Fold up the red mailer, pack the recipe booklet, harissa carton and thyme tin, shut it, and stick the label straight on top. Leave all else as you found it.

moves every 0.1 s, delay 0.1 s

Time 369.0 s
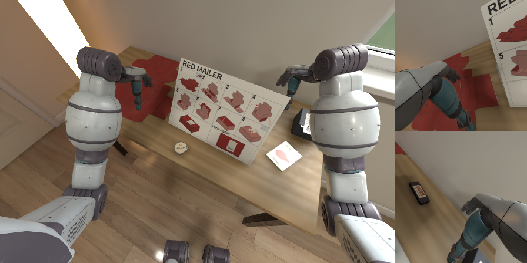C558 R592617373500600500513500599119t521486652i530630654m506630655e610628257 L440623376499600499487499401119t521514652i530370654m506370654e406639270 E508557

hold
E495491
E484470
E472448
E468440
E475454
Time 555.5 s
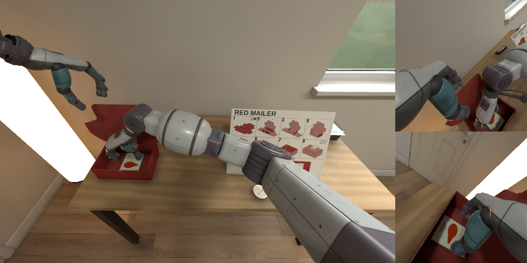C543 R419636356499600508400499502081t521507653i530609655m506608655e552597319 L415565362509600502462505408060t521482653i530402654m506402654e342577259 E500543

R534464490i500499500 L549492525501498495500
R547473490501500500500 L550497525501499495500
R553480491501500500500 L550499525501498495500
R556486491 L550500525501498495500
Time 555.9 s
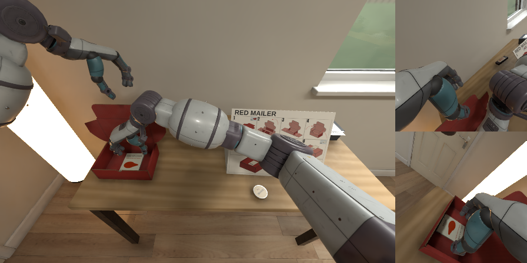C543 R434623351499599511400499502080t521508653i530608655m506608655e565592321 L436562372516599503464508407060t521482653i530402654m506402654e355581279 E500543

R557492490501499500500e555496489 L550500525501498495500
R558496489 L549500525501498496500
R559498490501500499500 L549500526501498496500
R559500490 L550500525502498495500
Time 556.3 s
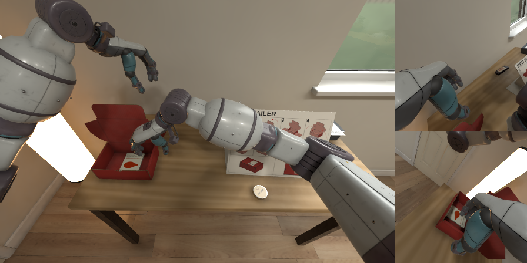C543 R458619347499599513400498502080t521508653i530608655m506608655e588591317 L457563383522597504468511406060t521482653i530402654m506402654e369584294 E500543

R558501490500500499500 L550501525502498495500
R558501490501499499500 L550500525501498495500
R558501490e554492471 L550500525501498495500
R559501490501500500500e552489468 L550500525501498495500
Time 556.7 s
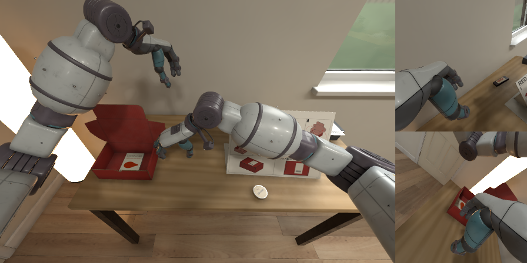C543 R482619343499599516400499501080t521508653i530608655m506608655e610591307 L478562394529596505471514405060t521482653i530402654m506402654e385586306 E500543

R558501490501500500500e552489464 L549500525502498495500
R558501490e549488462 L549500525502498496500
R558501490501500499500e547486460 L549501525502498495500
R558501490e545483457 L549502525501498495500
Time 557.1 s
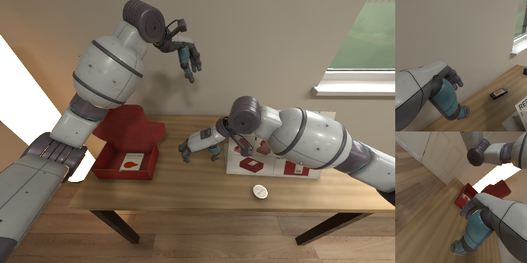C543 R506619339499598517400499501080t521508653i530608655m506608655e632586292 L499562404535593507475517405060t521482653i530402654m506402654e402586315 E500543

R557502489501500500500e543481455 L548507525501498495500
R557502490501499500500e540478454 L547512524502498495500
R556505490 L544522523502498496500
R556506491501500499500 L538529521502498496500
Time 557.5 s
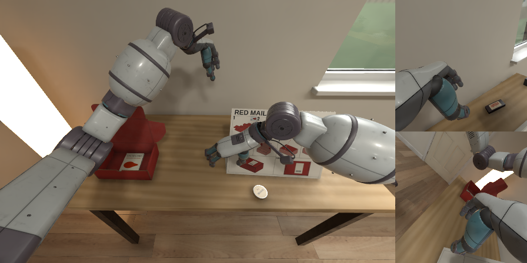C543 R530619335499598520400499500080t521508653i530608655m506608655e650578273 L519566414541591509478519404060t521482653i530402654m506402654e418586321 E500543

R554513490 L532539518501498496500
R551519491501500500500 L525546514501498497500
R549523492501500500500 L521549511501498498500
R547527492501500499500 L517551510501499498500e510522490
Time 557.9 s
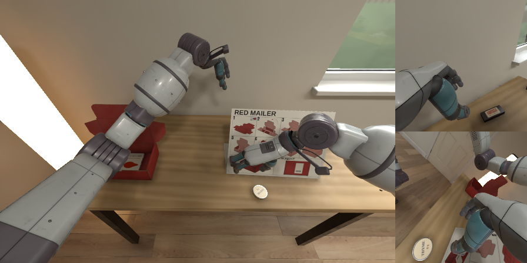C543 R552625331499598521400499500080t521508653i530608655m506608655e663569253 L533582421544589510481521404060t521482653i530402654m506402654e429592321 E500543

R539525493501500499500 L516551509501499498500
R522515496 L514551509501499498500
L515552509
L515552510500499498500
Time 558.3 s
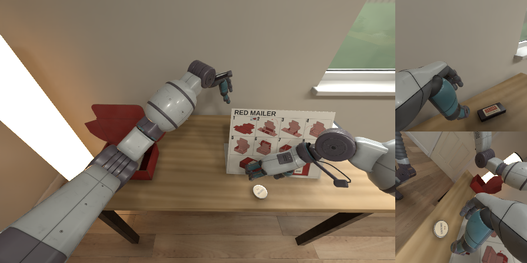C543 R565633329499597522400499500080t521508653i530608655m506608655e668562241 L540603425546588511482522404060t521482653i530402654m506402654e434601317 E500543

L516551509
L516551508501499498500e515515491
L516550508501499498500e516512492
L516550509501499498500e518511493
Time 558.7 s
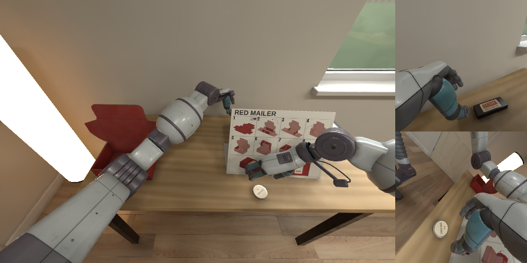C543 R565633329500597522400499500080t521508653i530608655m506608655e668562241 L546624429548587512484522404060t521482653i530402654m506402654e441608313 E500543

R500500500 L514542507
L507525504
L502506502
hold
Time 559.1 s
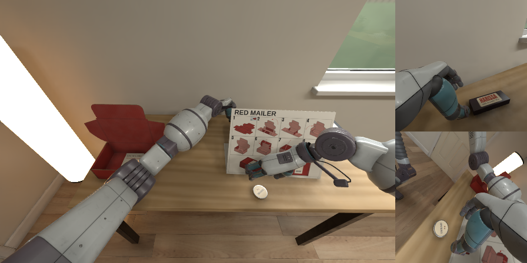C543 R565633329500597522400499500080t521508653i530608655m506608655e668562240 L551638431550586512484523404060t521482653i530402654m506402654e448611310 E500543

hold
hold
hold
hold
L500500501
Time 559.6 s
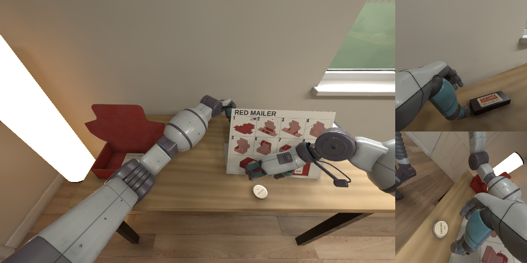C543 R565633329500597522400499500080t521508653i530608655m506608655e668562241 L551638431549586513484523404060t521482653i530402654m506402654e448611310 E500543

hold
hold
hold
L515509498494500500500
L529519497487500500500
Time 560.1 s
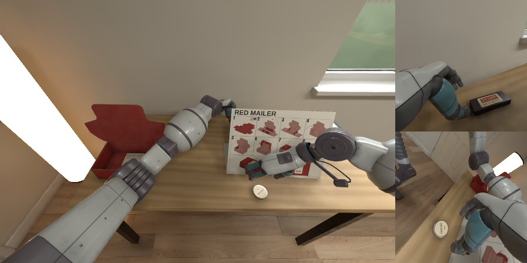C543 R565633329500597522400499500080t521508653i530608655m506608655e668562241 L551638431549586513484523404060t521482653i530402654m506402654e448611311 E500543

L536525496485500500500e534476513
L530526498488500500500e525472515
L520522499492500500500e517476513
L512518499495499500500e512484508
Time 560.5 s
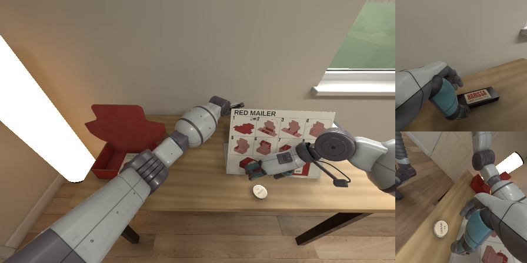C543 R564634329500597522400499500080t521508653i530608655m506608655e667562241 L563647429550587497484505401060t521482653i530402654m506402654e460603315 E500543

L506510499e506492504
Le502497502
hold
L500500500
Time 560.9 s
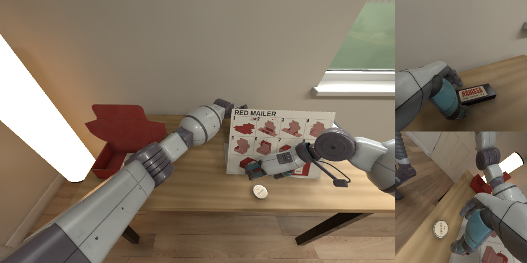C543 R565633329500597522400499500080t521508653i530608655m506608655e668562241 L567652429550586493485501401060t521482653i530402654m506402654e464599317 E500543

hold
L500502500501499500500
L500504500503499500500e493503500
L500506499e492500502
L499505500501499500500e495498502
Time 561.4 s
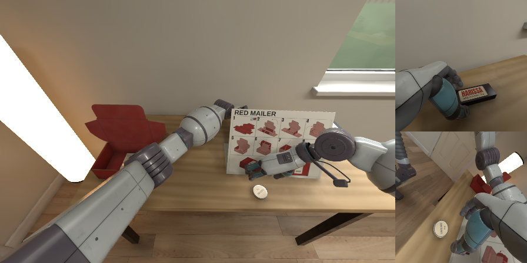C543 R565633329500597522400499500080t521508653i530608655m506608655e668562241 L567653429550586495486503401059t521482653i530402654m506402654e462599317 E500543

L500499500499500500500e502501498
L500499500499500500500m499499501
hold
hold
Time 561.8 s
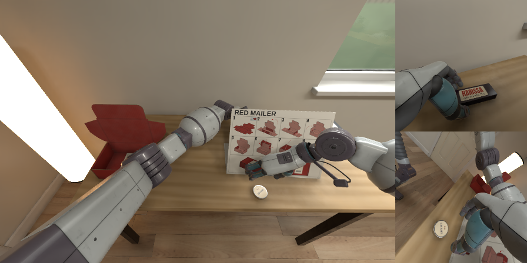C543 R565633329500597522400499500080t521508653i530608655m506608655e668562241 L567653429550586496486504401060t521482653i530402654m506402654e462599317 E500543

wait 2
L500501500t500497500i500503500m500503500
Lt500495500i500505500m500505500
Lm500505500
L500501500500500500500t500496500i500505500m500505500
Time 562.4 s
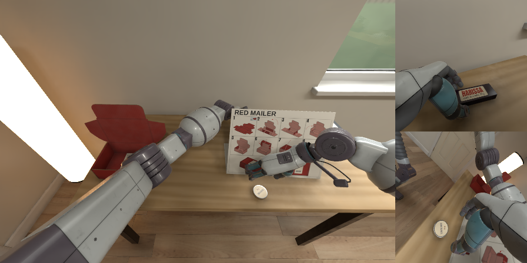C543 R565633329500597522400499500080t521508653i530608655m506608655e668562241 L567653429550586496486504401055t521480653i530405655m506404655e462599317 E500543

Lt500496500i500505500m500505500
Li500505500m500505500
Lt500497500i500505500m500505500
Lt500496500i500505500m500505500
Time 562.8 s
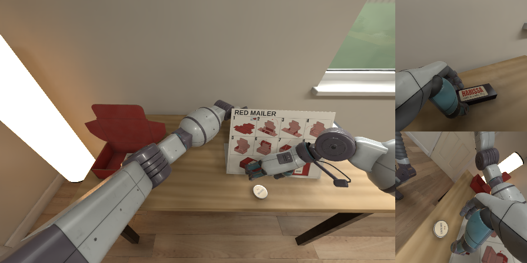C543 R565633329500597522400499500080t521508653i530608655m506608655e668562241 L567653429550586497486504401045t521476653i530411655m506409655e462600317 E500543

Lt500501500i500499500m500505500
Li500499500m500505500
Lt500496500i500503500m500501500
Lt500491499i500506499
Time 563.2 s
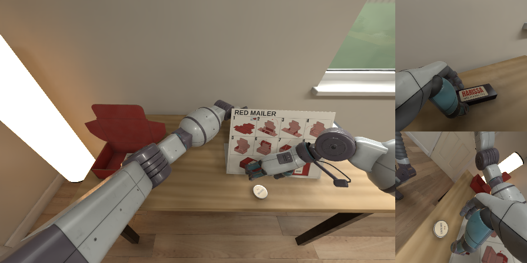C543 R565633329500597522400499500080t521508653i530608655m506608655e668562241 L567653429550586497486504401044t521476653i530412655m506413655e462600317 E500543

Lt501488498i500507498m500501499
Lm500502499
Li500507499m500504499
hold
hold
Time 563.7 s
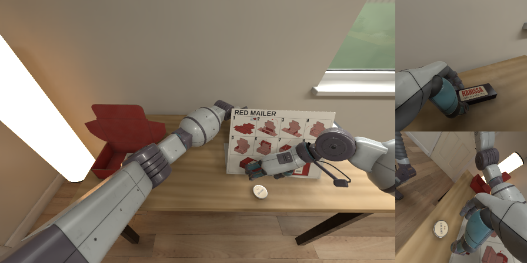C543 R565633329500597522400499500080t521508653i530608655m506608655e668562241 L567653429550587497486504401040t522474653i530413654m506413654e462600317 E500543

hold
L500499500498501500500
L498496501e498490506
L493489502499501501500e487488508
